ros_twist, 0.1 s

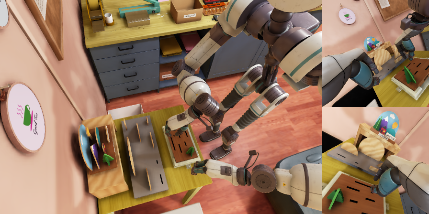R 568 93 81, 11 0 -99, 95 -29 10, 6, tips 21 39 153, 23 78 155, 9 53 91. L 557 318 146, 35 -32 -88, -77 44 -46, 13, tips 21 -41 153, 30 -74 155, 6 -75 154. Base. Camera 818 464 1039, -23 -48 -85, -91 41 1

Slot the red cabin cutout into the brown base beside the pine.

right_twist: {linear: {x: 0.112, y: -0.170, z: 0.012}, angular: {x: -0.70, y: 0.04, z: -0.09}}
right_gripper: {position: 0.006}
right_thumb: {thumb_x: 0.000, thumb_y: 0.000, thumb_z: 0.000}
right_index: {index_x: 0.000, index_y: 0.000, index_z: 0.000}
right_middle: {middle_x: 0.000, middle_y: 0.000, middle_z: 0.000}
left_twist: {linear: {x: 0.000, y: 0.000, z: 0.000}, angular: {x: 0.00, y: 0.00, z: 0.00}}
left_gripper: {position: 0.013}
left_thumb: {thumb_x: 0.000, thumb_y: 0.000, thumb_z: 0.000}
left_index: {index_x: 0.000, index_y: 0.000, index_z: 0.000}
left_middle: {middle_x: 0.000, middle_y: 0.000, middle_z: 0.000}
cmd_vel: {linear: {x: 0.000, y: 0.000}, angular: {z: 0.00}}
